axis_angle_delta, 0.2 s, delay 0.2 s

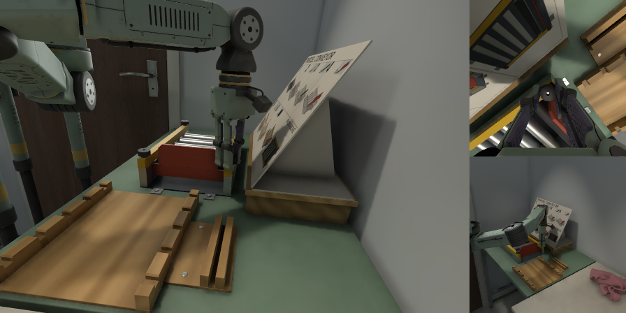R 677 -91 86, 0 0 -100, -60 -80 0, 25. Base. Camera 734 -554 268, -10 93 -36, 99 13 7

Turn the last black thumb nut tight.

position: -0.2 0.1 0.0; rotation: 0.02 0.00 1.00 18.7; gripper: 4.0
base: 0.0 0.0 0.0
